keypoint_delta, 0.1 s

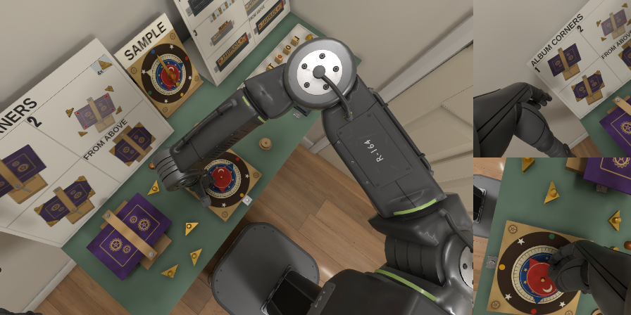R -4 634 120, 73 62 30, -57 79 -23, 0, tips 18 53 95, 20 66 106, 5 63 106, -8 34 56, -18 33 50. L -307 430 -105, 0 100 0, 79 0 -62, 81, tips 13 10 103, 18 -89 104, 3 -90 105, -11 -90 102, -24 -88 86. Base. Camera 685, 8 96 27, 100 -8 0

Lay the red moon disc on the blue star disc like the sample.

R492501496504493503495505499t500497500i500503500m500508500r500500500l501500501 L500500500499501500499500500 B500500500
